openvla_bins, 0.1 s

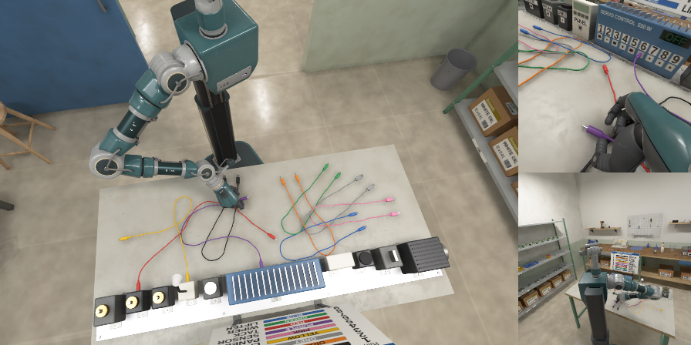R -80 112 1168, 36 20 91, 42 84 -35, 13, tips 18 27 106, 18 66 108, 7 44 74, -10 40 66, -21 39 59. Base. Camera 1142, 1 -39 -92

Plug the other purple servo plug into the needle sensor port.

131 128 131 128 129 130 33 128 128 128 128 128 128 128 128 128 128 128 128 128 128 128 128 128 128
